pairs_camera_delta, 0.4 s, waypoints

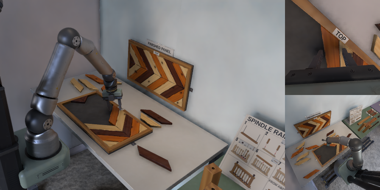R -165 80 1587, 10 87 48, 99 -6 -10, 53. Base. Camera 888, 6 -87 -49

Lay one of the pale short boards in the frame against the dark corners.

position x=+37 y=-10 z=-17 rotation rx=+0.3 ry=-8.5 rz=-2.7 | base forward=+0 left=+0 turn_left=+0.0
